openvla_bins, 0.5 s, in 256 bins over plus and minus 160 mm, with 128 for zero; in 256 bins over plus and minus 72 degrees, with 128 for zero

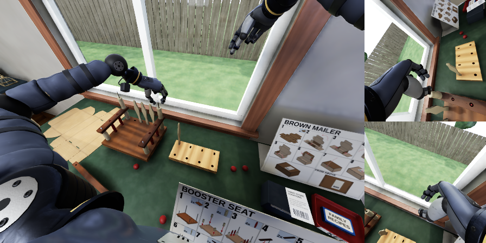R 181 -259 437, -36 54 76, 31 -70 64, 26, tips 15 26 124, 24 67 125, 6 67 125, -10 40 66, -21 39 60. L -117 -97 597, 5 59 81, -96 25 -12, 23, tips 15 -28 124, 24 -66 125, 6 -66 125, -10 -40 66, -21 -39 60. Base. Head 24 46. Camera 682, 0 -70 -71

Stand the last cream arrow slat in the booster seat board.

128 128 128 128 128 128 69 128 128 128 128 128 128 128 128 128 128 128 128 128 128 128 189 169 112 133 152 155 61 128 128 128 128 128 128 128 128 128 128 128 128 128 128 128 128 128 128 128 128
